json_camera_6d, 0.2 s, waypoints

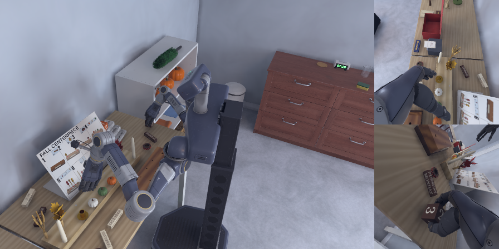R -254 -18 2084, -45 62 64, -27 59 -76, 41, tips 15 19 124, 23 75 125, 6 76 125, -9 41 58, -22 41 52. L -452 223 1343, -50 28 82, 5 -94 35, 96, tips 15 12 123, 21 -106 124, 4 -106 125, -13 -107 122, -28 -104 102. Base. Camera 1355, 6 -78 -63
{"right": {"position": [-0.254, -0.018, 2.084], "rotation": [0.852, 0.514, 0.099, -0.268, 0.591, -0.761], "gripper": 0.041, "thumb": [0.015, 0.019, 0.124], "index": [0.023, 0.075, 0.125], "middle": [0.006, 0.076, 0.125], "ring": [-0.009, 0.041, 0.058], "little": [-0.022, 0.041, 0.052]}, "left": {"position": [-0.452, 0.223, 1.343], "rotation": [-0.867, -0.217, -0.449, 0.053, -0.935, 0.349], "gripper": 0.096, "thumb": [0.015, 0.012, 0.123], "index": [0.021, -0.106, 0.124], "middle": [0.004, -0.106, 0.125], "ring": [-0.013, -0.107, 0.122], "little": [-0.028, -0.104, 0.102]}, "base": [0.000, 0.000, 0.000]}

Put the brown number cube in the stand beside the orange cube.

{"right": {"position": [-0.264, -0.035, 2.067], "rotation": [0.817, 0.576, 0.018, -0.380, 0.562, -0.735], "gripper": 0.026, "thumb": [0.016, 0.037, 0.120], "index": [0.022, 0.066, 0.124], "middle": [0.006, 0.067, 0.122], "ring": [-0.010, 0.042, 0.056], "little": [-0.021, 0.041, 0.052]}, "left": {"position": [-0.452, 0.223, 1.343], "rotation": [-0.867, -0.216, -0.449, 0.053, -0.936, 0.348], "gripper": 0.096, "thumb": [0.015, 0.012, 0.123], "index": [0.021, -0.106, 0.124], "middle": [0.004, -0.106, 0.125], "ring": [-0.013, -0.107, 0.122], "little": [-0.028, -0.104, 0.102]}, "base": [0.000, 0.000, 0.000]}
